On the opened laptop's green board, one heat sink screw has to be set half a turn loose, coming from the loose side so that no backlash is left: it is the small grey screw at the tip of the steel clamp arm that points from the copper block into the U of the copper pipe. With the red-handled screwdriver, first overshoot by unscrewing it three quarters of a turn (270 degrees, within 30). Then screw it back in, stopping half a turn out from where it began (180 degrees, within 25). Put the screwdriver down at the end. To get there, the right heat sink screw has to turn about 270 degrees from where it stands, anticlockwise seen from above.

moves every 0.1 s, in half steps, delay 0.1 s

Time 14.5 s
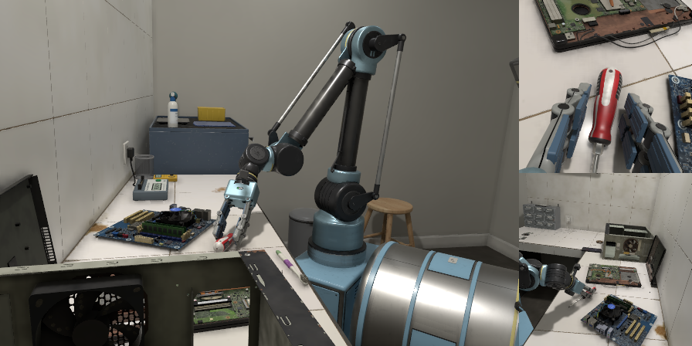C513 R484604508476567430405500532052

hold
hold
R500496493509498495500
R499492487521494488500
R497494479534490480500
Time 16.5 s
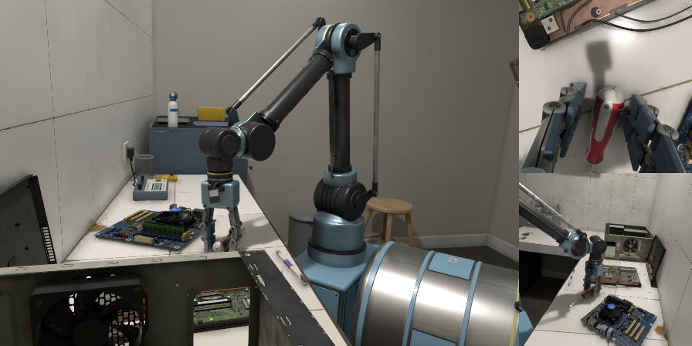C513 R480605497504600499405505532054

R502508499
R502510499
R502498499
hold
hold
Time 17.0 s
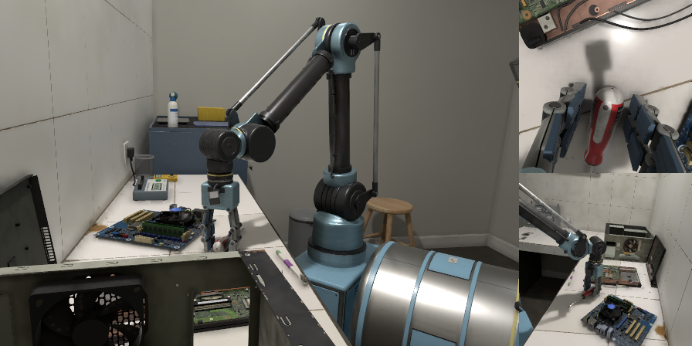C513 R480606497504600499405504532054

hold
hold
hold
hold
hold
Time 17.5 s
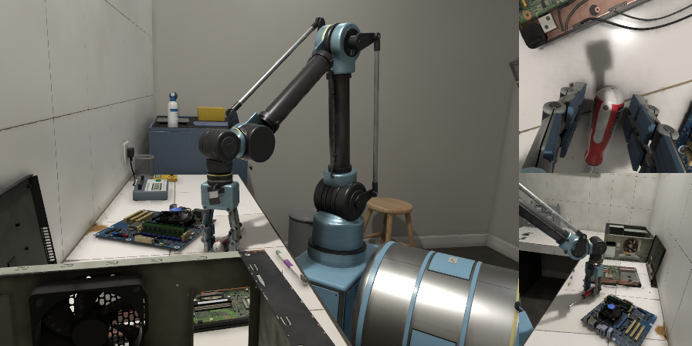C513 R480606497504600499405505532054

hold
R502498499500500500460
R502498499500500500460
R502498499500500500460
R502498499500500500460
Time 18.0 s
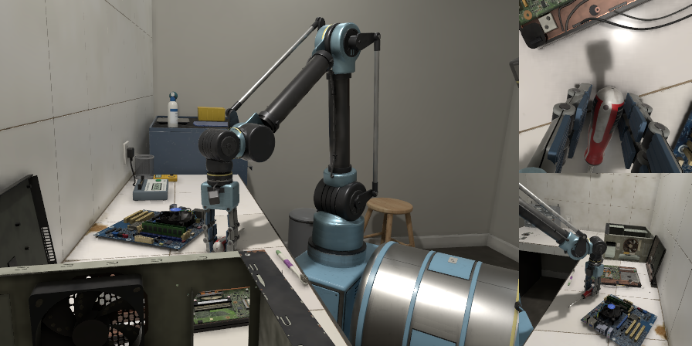C513 R480606497505600499405505532034

hold
hold
hold
hold
R502480499499500498500
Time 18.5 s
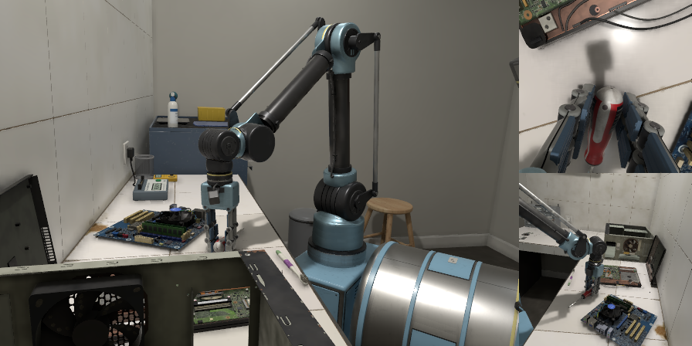C513 R480606497505600498405505532034

R501460497496498498500
R499432498483494494500
R496410498465490488500
R493398497446484483500
R491398496432482484500
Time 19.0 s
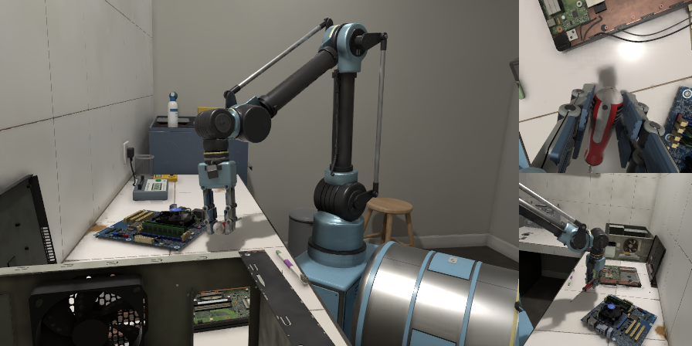C513 R479591497511598482405516525034

R488400496424484489500
R486402497420488494500
R486408497418494502500
R486418497416500508500
R487432498418506514500
